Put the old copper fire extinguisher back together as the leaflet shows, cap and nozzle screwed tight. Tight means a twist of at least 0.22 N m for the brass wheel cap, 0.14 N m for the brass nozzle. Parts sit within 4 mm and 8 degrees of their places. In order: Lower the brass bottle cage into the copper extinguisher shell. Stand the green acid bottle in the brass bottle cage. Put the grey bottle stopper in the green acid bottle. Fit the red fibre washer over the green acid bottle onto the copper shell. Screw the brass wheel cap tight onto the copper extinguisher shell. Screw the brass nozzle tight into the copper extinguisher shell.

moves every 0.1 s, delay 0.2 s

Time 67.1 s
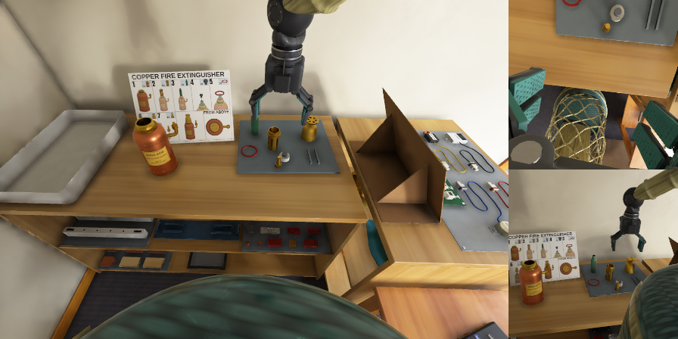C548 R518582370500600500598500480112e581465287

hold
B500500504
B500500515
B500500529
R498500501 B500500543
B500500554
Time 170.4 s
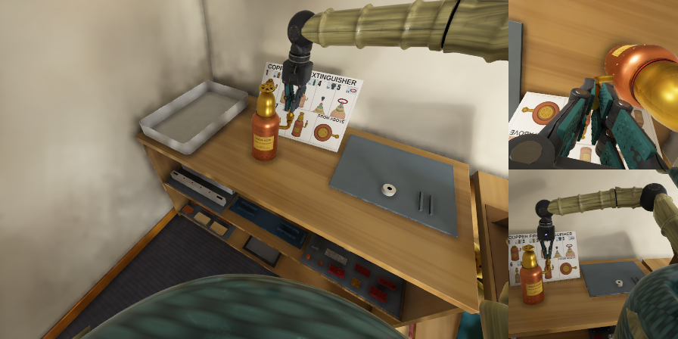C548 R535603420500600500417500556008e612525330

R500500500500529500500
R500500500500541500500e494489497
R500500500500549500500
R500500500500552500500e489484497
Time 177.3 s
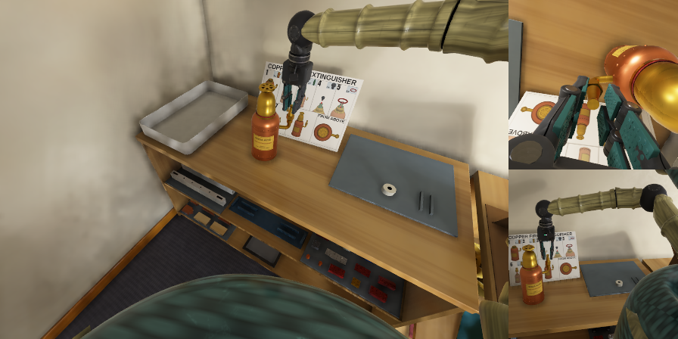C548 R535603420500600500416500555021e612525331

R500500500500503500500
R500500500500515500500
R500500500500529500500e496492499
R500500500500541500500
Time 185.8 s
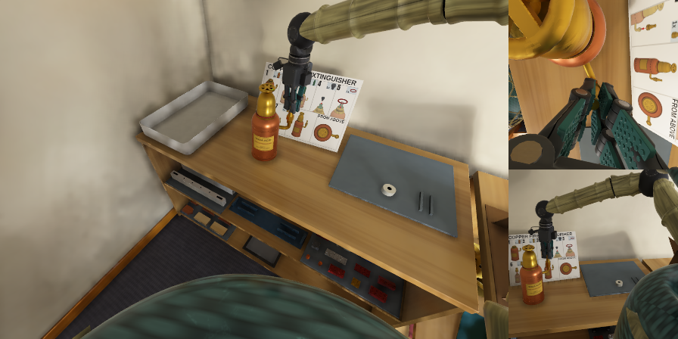C548 R535604420500600500583500555008e599507327

R500501500500553499500e476483495
R500501500499553499500
R500501500499553499500
R500501500500552499500e471483495
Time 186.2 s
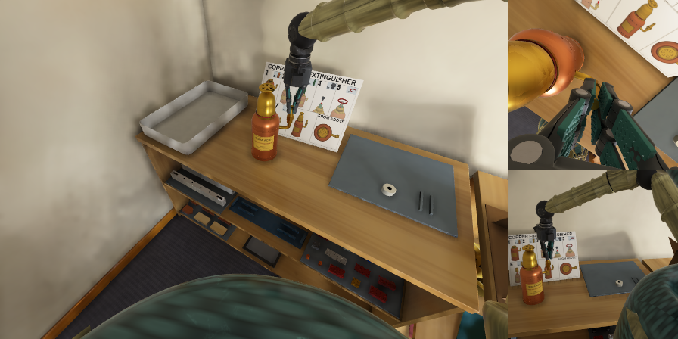C548 R535604420500600501598501479008e590499324

R500501500500553499500
R500501500500553500500
R500501500500553499500e467488495
R500501500499553499500
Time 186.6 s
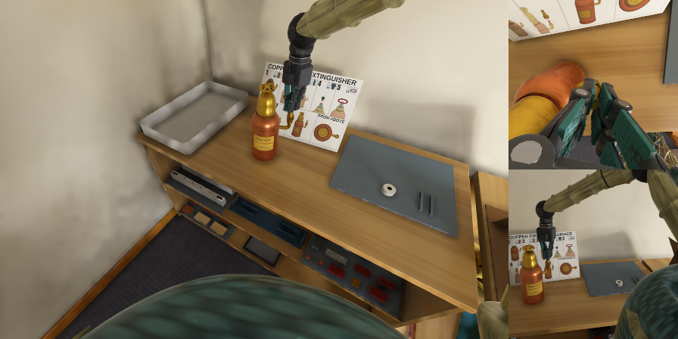C548 R535604420499600500553501415008e578492322

R500501500499552499500
R500501500500553499500e462492495
R500501500500553499500
R501502500500551499500
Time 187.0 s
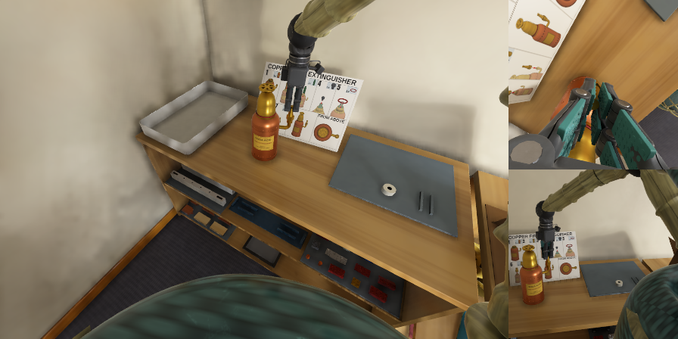C548 R535604420499600500476500403008e563487320

R501501500500545499500e466498496
R501501500500536499516
R501501500500522499500
R500501500500510499500
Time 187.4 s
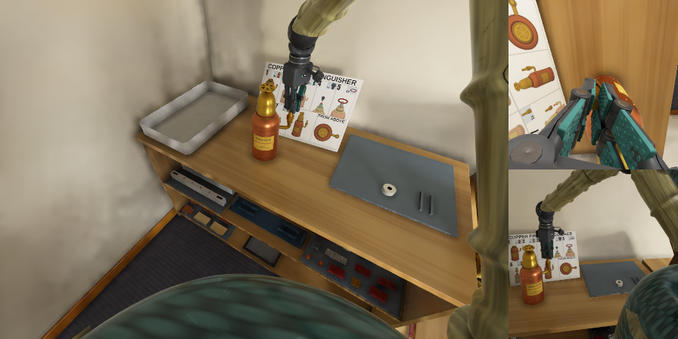C548 R535604420499600501416500446008e549485317

hold
R499500499500501500500
hold
R500500500
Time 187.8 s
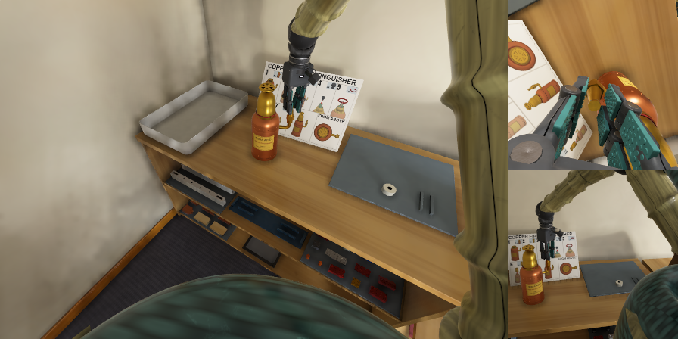C548 R535604420500600501406500465024e543485317

R500499500500497500500
R500499500500485500500
R500500500500471500500e522500503
R500500500500458500500
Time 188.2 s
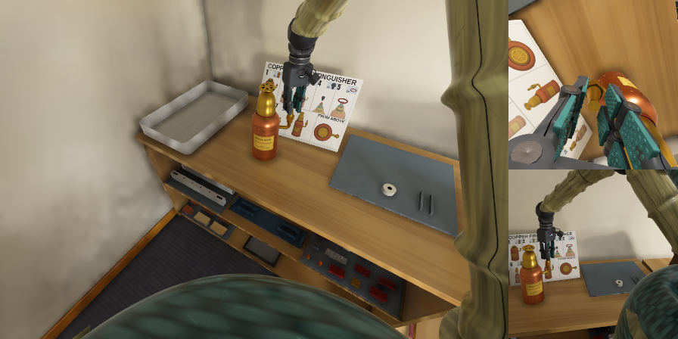C548 R535604420500600500407500464024e544485317

R500500500500450500500e536503505
R500500500500447500500
R500500500500447500500e538508505
R500499500500447500500
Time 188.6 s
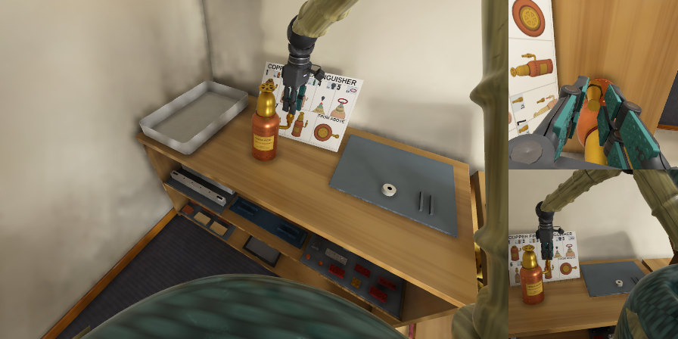C548 R535604420500600500442500418024e555486318

R500500500500447500500e536511506
R499500500500447500500
R499500499500447500500e533514506
R500500500500447500500
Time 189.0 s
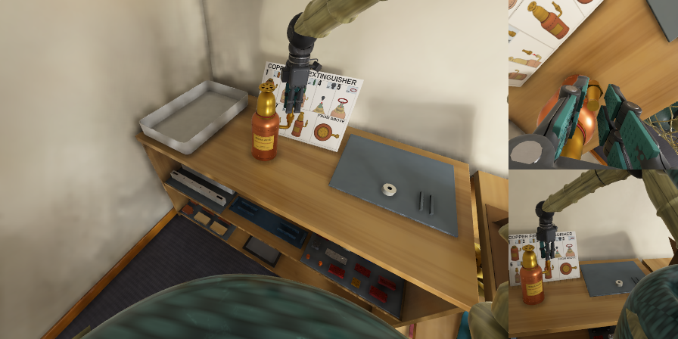C548 R535604420500600501520501402024e571489321

R500500500499448500500e531517506
R500500500500447500500
R500500500500447500500
R499499499500447500500e525520506
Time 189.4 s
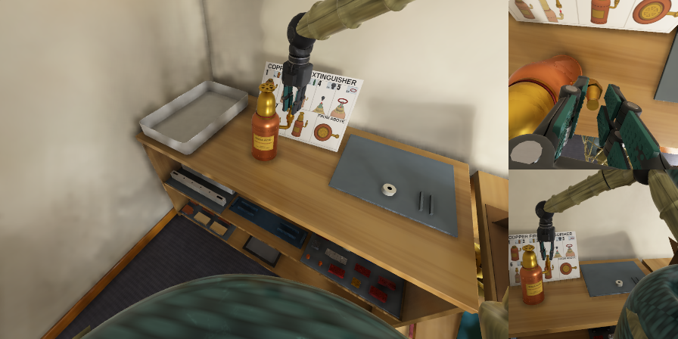C548 R535604420500600500584500446024e585496323

R499500500500447500500
R500501500500447500500
R499500500500446500500e520520506
R499500499500447500500
